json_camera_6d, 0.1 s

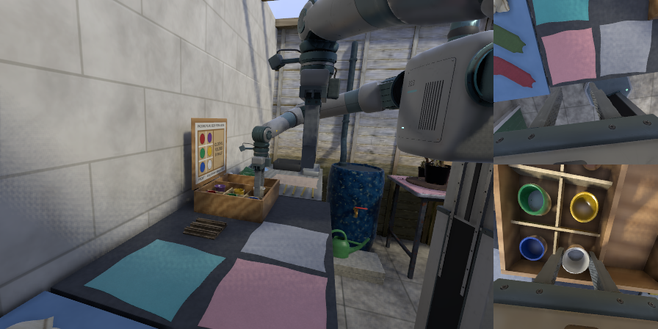R 54 124 1106, -4 98 19, 29 -17 94, 53. L 128 -11 509, -4 98 19, 30 -17 94, 59. Base. Camera 409, 4 -98 -19
{"right": {"position": [0.054, 0.124, 1.106], "rotation": [-0.955, -0.096, 0.282, 0.295, -0.169, 0.940], "gripper": 0.053}, "left": {"position": [0.128, -0.011, 0.509], "rotation": [-0.953, -0.096, 0.288, 0.300, -0.170, 0.938], "gripper": 0.059}, "base": [0.000, 0.000, 0.000]}

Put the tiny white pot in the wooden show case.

{"right": {"position": [0.054, 0.136, 1.108], "rotation": [-0.954, -0.104, 0.281, 0.295, -0.171, 0.940], "gripper": 0.049}, "left": {"position": [0.128, -0.011, 0.509], "rotation": [-0.953, -0.095, 0.288, 0.300, -0.170, 0.938], "gripper": 0.059}, "base": [0.000, 0.000, 0.000]}
